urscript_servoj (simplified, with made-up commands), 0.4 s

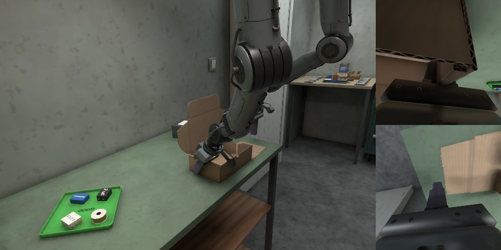R joints -13 15 5 76 -33 -60 28, 302 -352 59, 1 0 -100, 1 100 0, 0. L joints -10 -5 -37 57 29 -21 15, 330 42 24, 54 0 -84, 1 100 0, 13. Torso joints 774. Base. Camera -206 640 483, 66 -68 -32, -73 -68 -6
right: servoj([-0.2214, 0.2620, 0.0864, 1.3313, -0.5754, -1.0470, 0.4938])
right: rq_move(255)
left: servoj([-0.1661, -0.0832, -0.6523, 1.0011, 0.5046, -0.3623, 0.2679])
left: rq_move(219)
set_torso([0.774])
set_base([0.000, 0.000, 0.0000])

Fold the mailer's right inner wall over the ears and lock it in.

right: servoj([-0.2115, 0.2734, 0.0515, 1.2755, -0.5310, -0.9992, 0.4762])
right: rq_move(245)
left: servoj([-0.1551, -0.0863, -0.6474, 0.9517, 0.4925, -0.3165, 0.2906])
left: rq_move(246)
set_torso([0.773])
